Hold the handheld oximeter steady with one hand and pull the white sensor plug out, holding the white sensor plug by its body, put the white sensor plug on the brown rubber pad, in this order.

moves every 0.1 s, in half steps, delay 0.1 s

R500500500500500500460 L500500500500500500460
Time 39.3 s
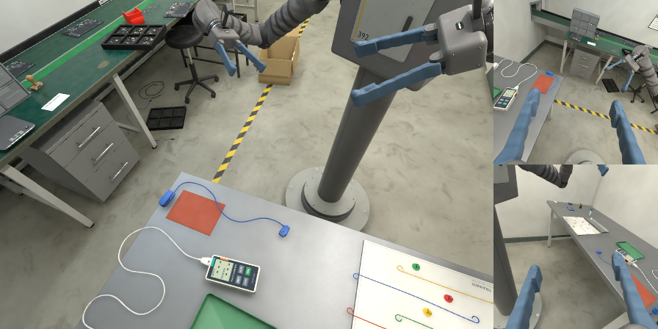C554 R492608422555534424433462436124e508629521 L542567350418550528527491596124e642593294

R499504482503502500460 L492514488499500499460
R499512452510504502460 L479532468497500497460
R498522418515506502500 L466556445496500496464
R496530392520506504500e454502426 L455570427495500494500
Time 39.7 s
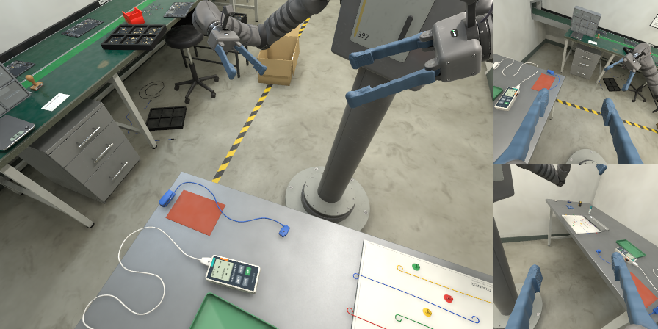C554 R492609415554538425433465435106e504629517 L539571346419552527527492596084e644595295

R497534381521508505460e453504410 L448582420493498493500
R499534374521508505460 L446586417492498494500
R497534372521510505460 L446588417492498494500
R497536372521510505460 L447586416492498494500
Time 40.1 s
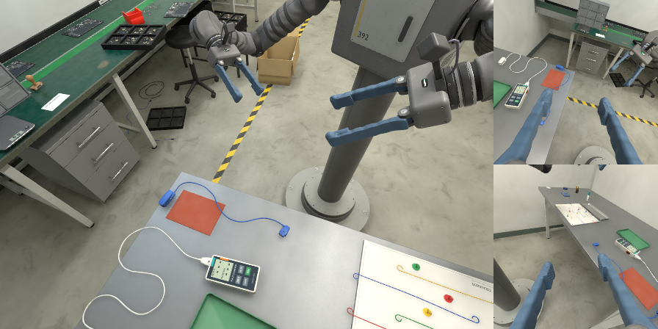C554 R491615394550549428431472433055e496629500 L530586332421556525527495596083e646599297

R497538372522510507481e467492392 L446586417492498494500
R497540372521510508500e474490388 L446588417492498494500
R499540374521510505500e480486386 L444590418492498494500
R499540374521510505500e482482386 L444590418492498494500
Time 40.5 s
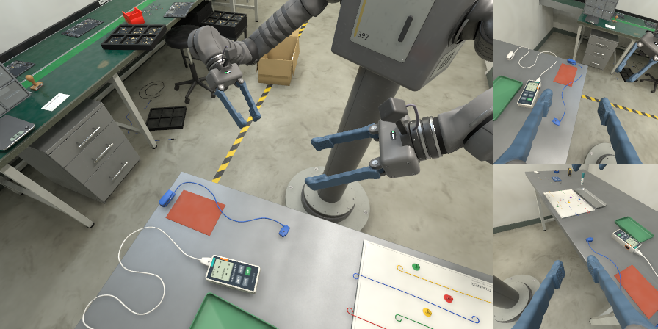C554 R491623369544560434428480433036e490627481 L519603316424561522527498596083e643603298

R498542377521510505500e490478385 L444590421493498493500
R500544375522510507500e494474384 L444588421492498494500
R498546377522510507500e501470383 L445590423492498494500
R498548377522510507500 L444592424492498494500
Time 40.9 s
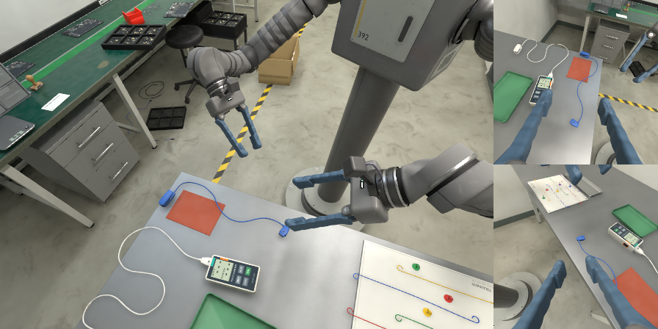C554 R490630350540569440426486435036e489622460 L511617304426564520526501596083e636607299

R500552378521510508500 L444592427492496494500
R501554380520510507500 L444594430492498494500
R504560383520510507500 L444594432492498494500
R504564385521510505500 L442598434492498494500
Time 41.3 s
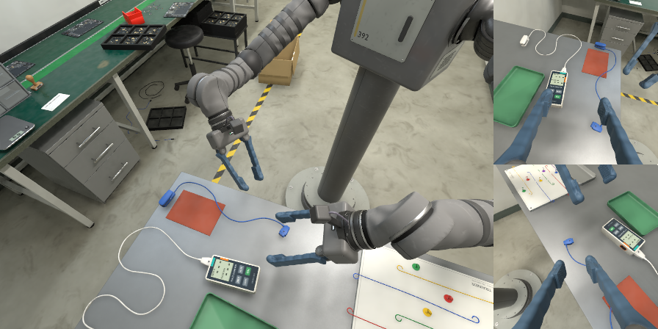C554 R490639329535577447423492437036e491614440 L501634291429568517526504596083e626610301

R503568394522510507500e542440383 L443596444492496494500
R504570407522510507500 L447592454492496494500
R506568429520510507500 L455580465492498494500
R509564451517508506500e546454426 L464566479492498494500
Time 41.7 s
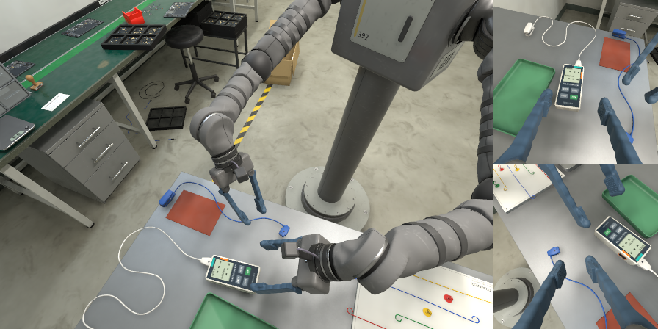C554 R491651313531584456420499440036e500603419 L492650282431571514526506596083e614612305

R507548472513506505500e532468452 L475546490
R502526487507504505500
hold
L497500500
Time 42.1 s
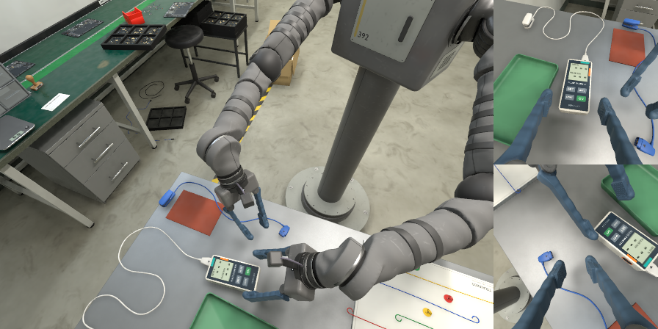C554 R492657309528587461419500442036e504599413 L489656281432573511525508596083e610613306

hold
hold
L494512503
L486530505
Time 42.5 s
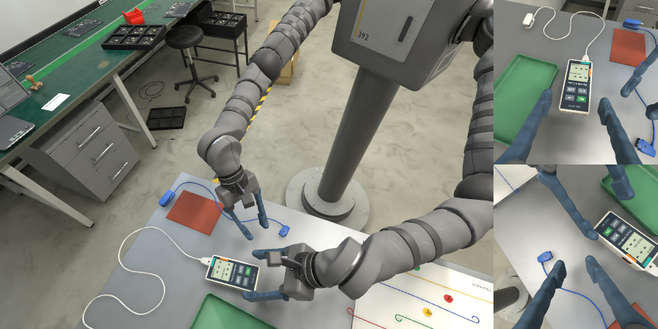C554 R492657309528588460419500442036e503599413 L489656281432573511525509596083e610613307

L478548506e472520523
L477552505
L481544503
L486534502
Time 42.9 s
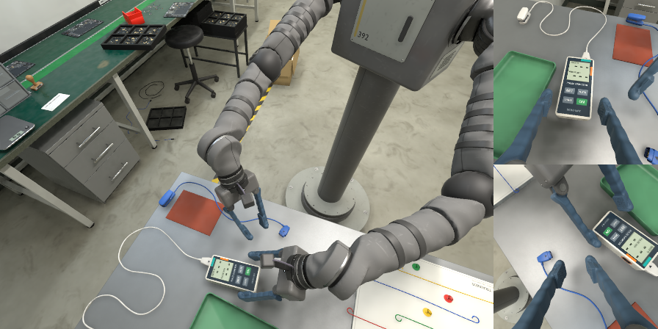C554 R492657309528588460418500442036e503599413 L485664282432573512525508596083e605616310

L490520501
hold
hold
hold
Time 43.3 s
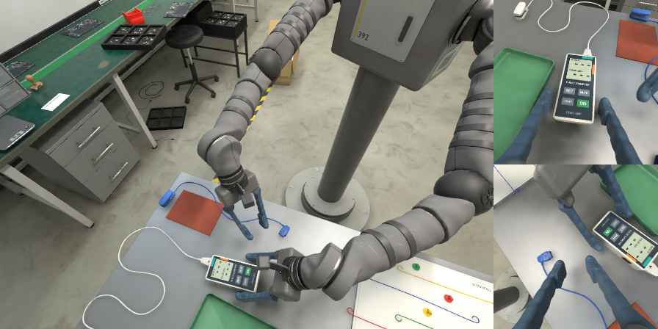C554 R492657309528588460418500442036e503599413 L484667282432573511525508596083e603616311

L500500500500500500460
L500502500500500500460
L500502500500500500460
L500500500500500500460
L501500501500500500460
L501500501500500500490
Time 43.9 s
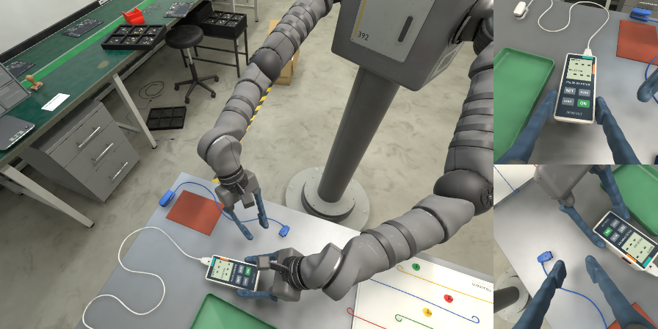C554 R492657309528588460418500442036e503599413 L484667282432573511525509596065e603616311

L500500500500502500490
L500500500500502500490
hold
hold
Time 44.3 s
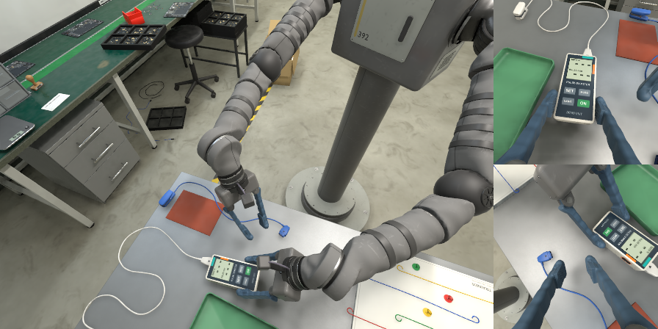C554 R492657309528588460418500442036e503599413 L484667282432573511526509596065e603616311

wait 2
L511500501500510500500
L527500500500522500500
L541500498499534499500
L547500498499540499500
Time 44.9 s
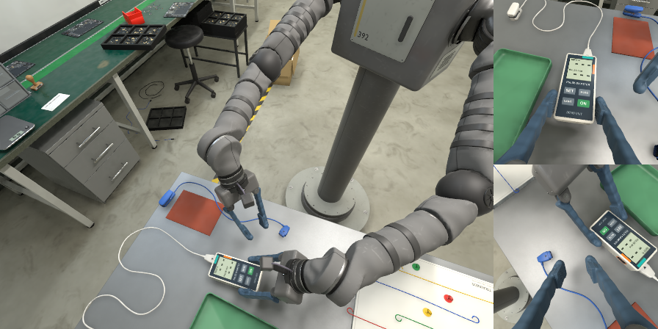C554 R492657309528587460418500442036e503599413 L487667282434573519535509593065e604615310

L550500498499542499500
L551500499500542500500
L551500499500542500500
L551500499500542500500
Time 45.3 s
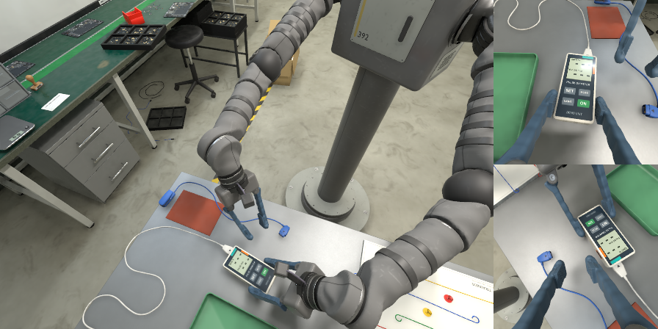C554 R492657309528588460418500442036e503599413 L496667282440572534557508581065e603610307

L551500499499542499500
L551502499499542499500
L547500498500538500500
L538500497500532500500
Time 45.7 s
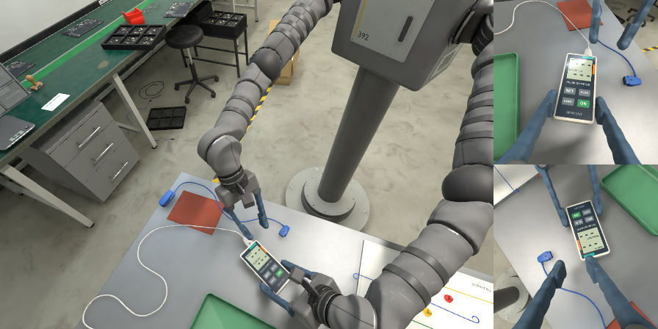C554 R492657309528588460418500442036e503599413 L505667282451573548575508565065e597603307

L526500498499522501500
hold
hold
hold
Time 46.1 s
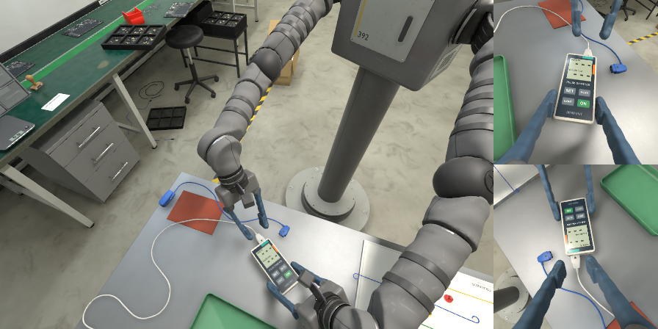C554 R492657309528588460418500442036e503599413 L508667282455572552581509558064e592600308

hold
R504522496
R509544495
R512558492
R509554492500502500500
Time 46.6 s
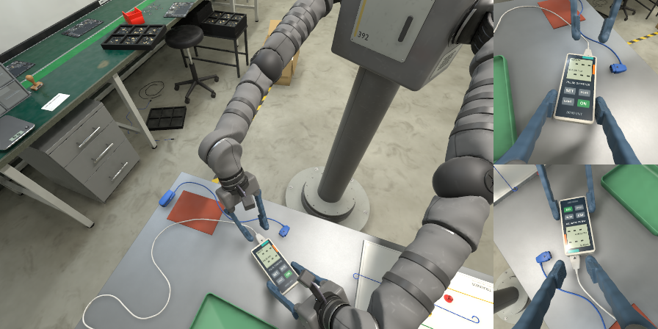C554 R493661309528588461418500442036e506600412 L508667282455573552581509558064e592599308

R507544493
R506532495
R503518494
hold
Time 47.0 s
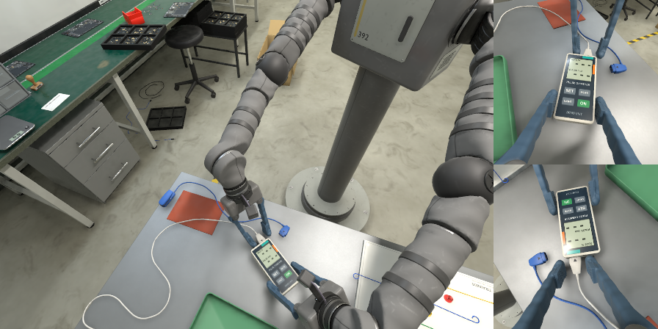C554 R494668308528587460418500443036e509601409 L508667282455573552581509558064e592599308

hold
hold
R503502500500500500464
hold
hold
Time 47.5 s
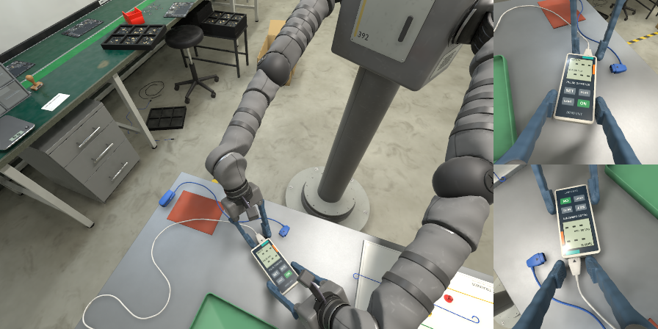C554 R494669307527587460418500443036e509601409 L508667282455573552581509558064e592599308

hold
hold
R500500500
L499500499500500500500
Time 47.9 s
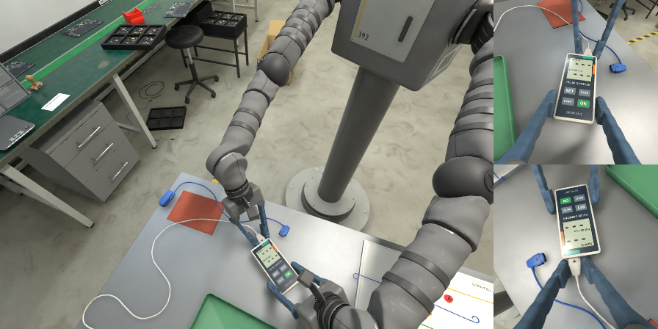C554 R494669307527587460418500443020e509601409 L508667282455573552581509557064e592599308

hold
hold
L500500500
hold
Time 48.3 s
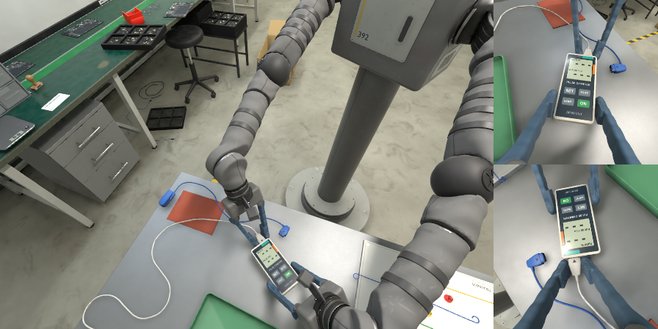C554 R494669307528587460418500443020e509601409 L508667282456573552582509557064e591599308

hold
hold
R495500507 L500500497
R489498515 L502500496
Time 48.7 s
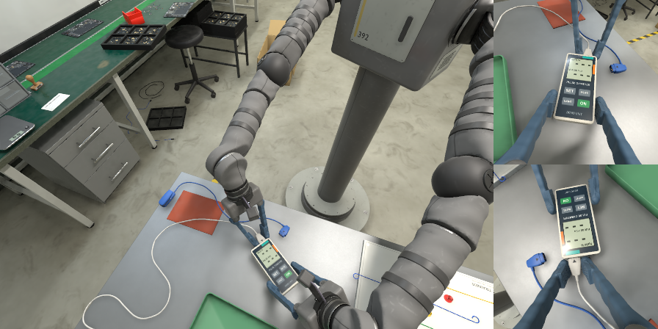C554 R494669307528587460418500443020e509601409 L508667282456573552581509557064e591599308

R483500523
R477500529
R474502534 L508502488
R471504537
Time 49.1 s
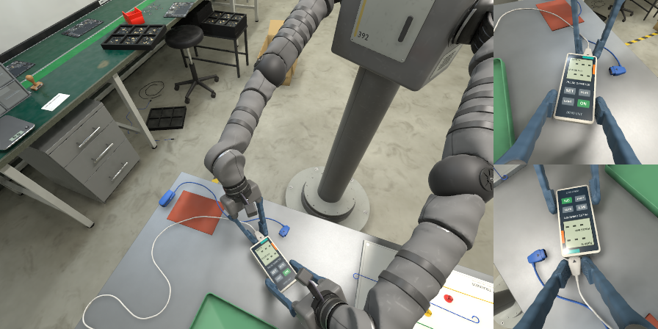C554 R491669312527588460418500443020e506604414 L508667282456573552581508557064e590599308

R483500523
R494500511
hold
hold
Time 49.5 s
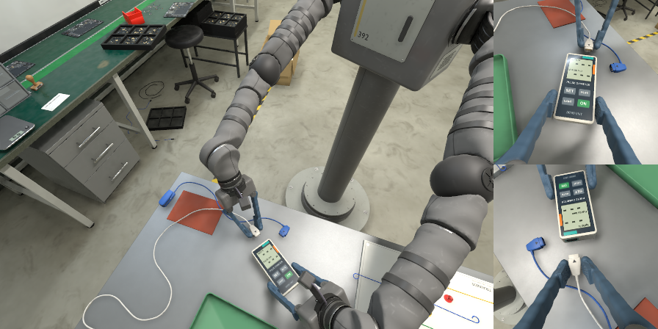C554 R490669314528587460418500443020e503606417 L508667281455573552581508558064e590599308

hold
R494492500500490506500
R489482499499478511500
R482474501501468518500
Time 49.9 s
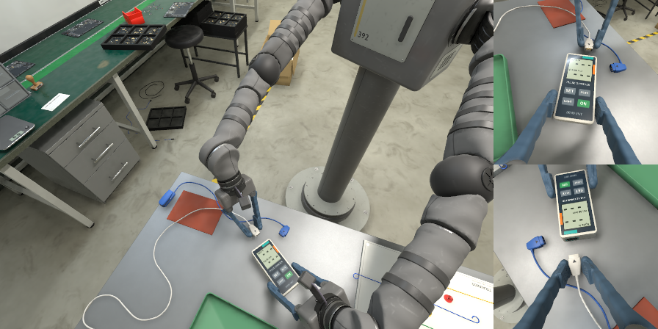C554 R489668314527588461421497439020e503604416 L508667281455573552581508558064e590599308

R476474503500464521500
R471474504499462523500
R467476506499462523500 L499500499499498501500
R463476504499462523500 L489500499500490500500
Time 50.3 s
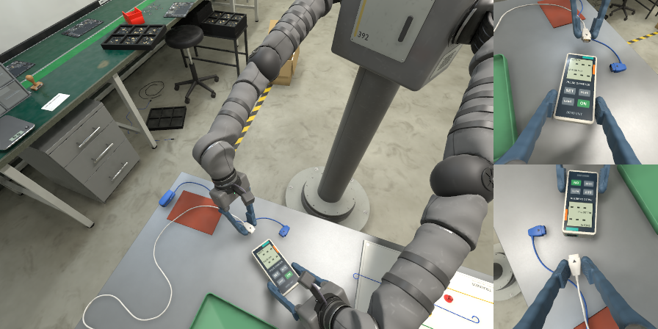C554 R484663315524591467438488423020e503596412 L508667281455573552581508558064e591599308

R457476507499462525500 L477502499500480500500
R453478508497464527500 L464500503500472500500
R449482509497464527500 L459500502499468501500
R446486512495464527500 L456500502500466503500
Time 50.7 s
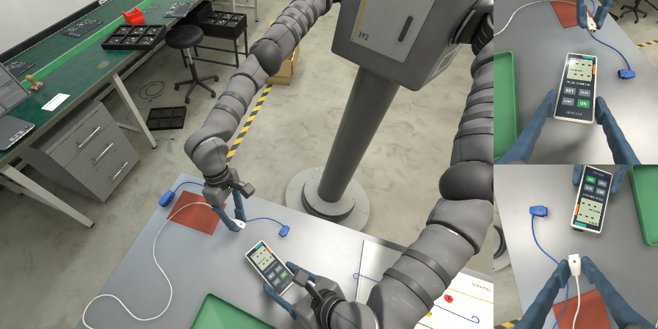C554 R476660316516594470459479411020e503590410 L504667281449574545573508568064e598604306

R443488514495464527500 L453500502500464503500
R438494518496464528500 L453500502500464503500
R440498520497464527500 L453500502500464503500
R444506524500462524500 L456500502500464503500e515534513
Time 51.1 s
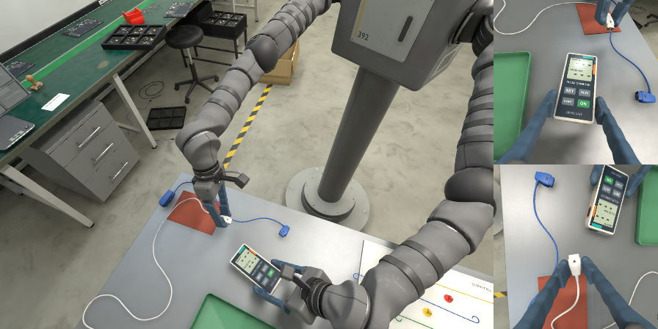C554 R466658319508595470484472405020e500589412 L496667282441573533556508582064e603609307

R446512527500462524500 L456500502500464503500
R451522529502462523500 L455500504500464503500
R458532528502462523500 L456500502500466503500
R471536524503462521500 L459500502500468503500
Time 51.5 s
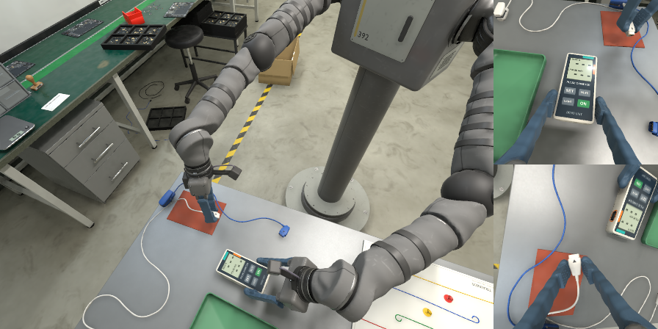C554 R458661324501596472510472405020e498589414 L488667282435573520537508592064e604614309

R481538518505462520500 L469500501499474501500
R491530511505468517500 L480500502500482500500
R496522504505474512500
L497500500
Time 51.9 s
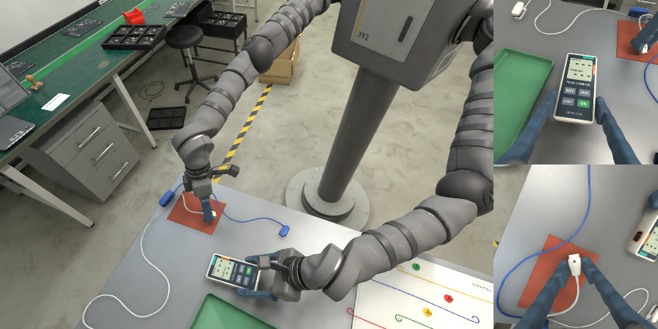C554 R455667326497597474532477408020e498591415 L484667282433573511525508596064e603615311

hold
L499500499499500501500
R500500500
hold
R500500500500498500520 L500500500500500500523
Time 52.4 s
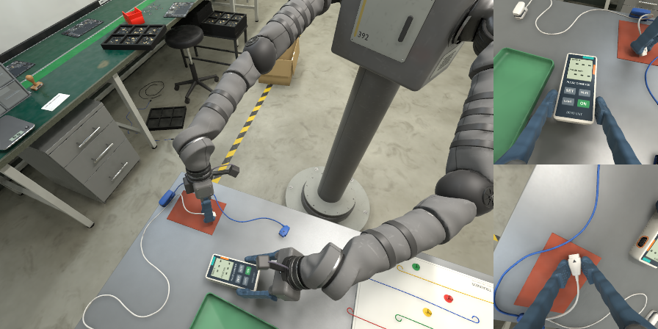C554 R455667326496597475534478409020e499591413 L484667282432573511525509596064e603615311

hold
hold
hold
hold
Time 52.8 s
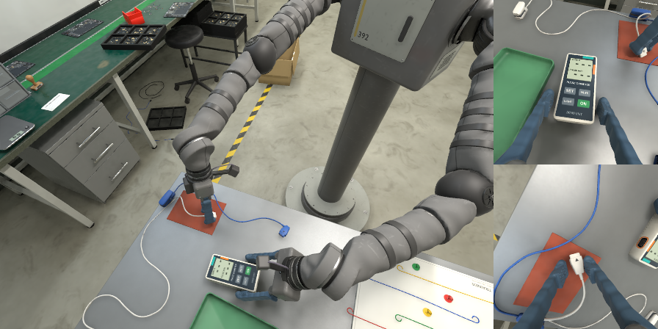C554 R455667326497597475535478409040e500591413 L484667282432573511525508596087e603615311

hold
hold
hold
R500498500499502501500 L501498499
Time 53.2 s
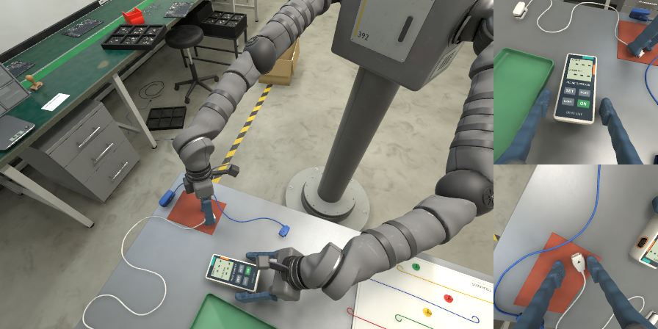C554 R455667326497597475535478409040e500591413 L484667282432573511525509596087e603615311

R500480500494502505500 L504482499
R500462503490502509500 L509466498
R503446506485502514500 L513450496
R511432515482504516500 L523440495
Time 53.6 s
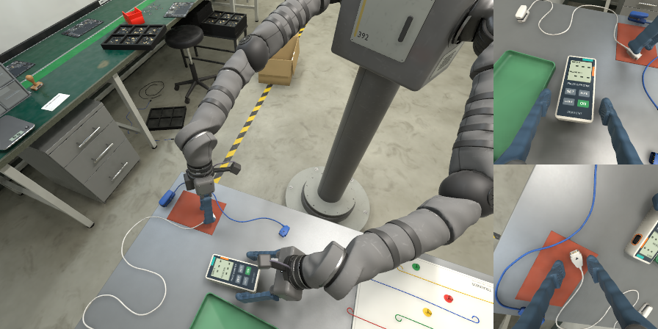C554 R455662326491595470535475410040e491593423 L485662282432573511525509596087e605614309

R516420523478504520500 L531430493
R524412535475506523500e431490614 L544424489
R532412544473506524500 L553422487
R533424545475504523500e452480598 L554432485
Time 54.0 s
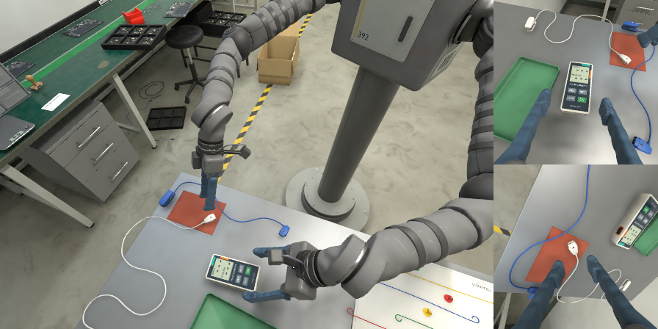C554 R458647332477588458536468412040e480593442 L492650280432573511525509596087e613610304

R532440544478504520500e462476580 L549444488
R521462529485502514500e476478551 L530466491
L516484496
L504494499
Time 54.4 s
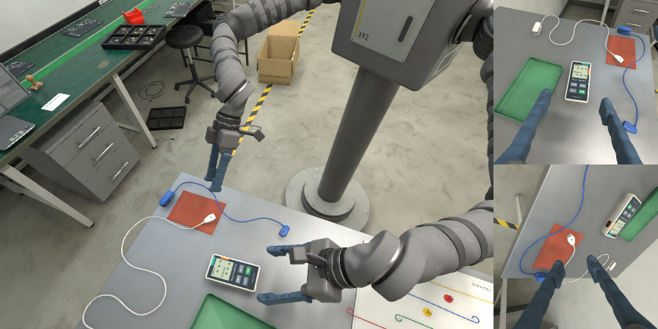C554 R463639338467580450538462415040e475589453 L498642279432573511525509596087e620607301

hold
hold
hold
hold
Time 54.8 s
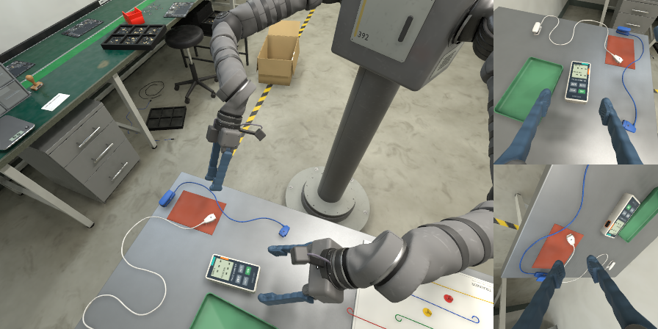C554 R462639337468580450538462415040e475589453 L498642278432573511525509596087e620607301

hold
hold
hold
hold
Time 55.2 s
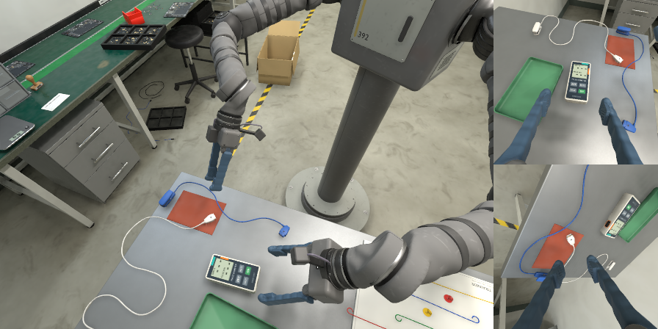C554 R462639337468580450538462415040e475589453 L498642278432573511525509596087e620607301

hold
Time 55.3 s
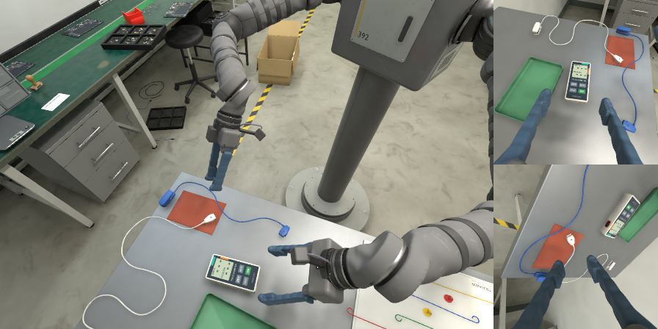C554 R462639337468580450538462415040e475589453 L498642278432573511525509596087e620607301

hold
hold
hold
hold
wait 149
done
